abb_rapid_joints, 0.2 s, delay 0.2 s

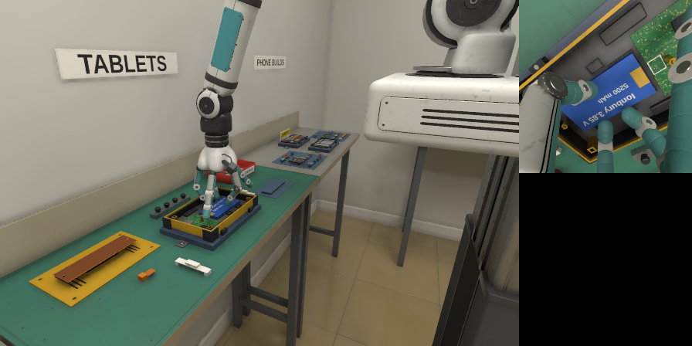R joints -3 52 108 0 20 4, 538 27 51, 0 0 -100, 100 0 0, 38, tips 0 -27 146, 104 -34 137, 16 22 146, -16 22 146, -107 -34 135. Torso joints 866. Base. Camera 105 640 401, 43 -83 -35, -89 -46 1
MoveAbsJ [-3.2,52.0,107.9,-0.1,20.1,3.5], vmax, fine, tool0;
g_MoveTo 37.9;
Set_thumb [0.0,-27.1,146.0];
Set_index [104.0,-33.9,136.8];
Set_middle [15.8,21.8,146.3];
Set_ring [-15.8,21.5,146.3];
Set_little [-106.6,-34.4,134.9];
Set_torso [866.0];
Set_base [0.0,0.0,0.0];

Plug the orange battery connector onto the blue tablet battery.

MoveAbsJ [-7.2,47.3,109.8,-0.1,23.0,7.4], vmax, fine, tool0;
g_MoveTo 43.8;
Set_thumb [0.0,-29.6,146.6];
Set_index [109.0,-35.3,132.5];
Set_middle [17.9,24.3,147.0];
Set_ring [-17.6,24.0,147.0];
Set_little [-111.4,-36.6,130.3];
Set_base [-0.1,0.1,0.0];
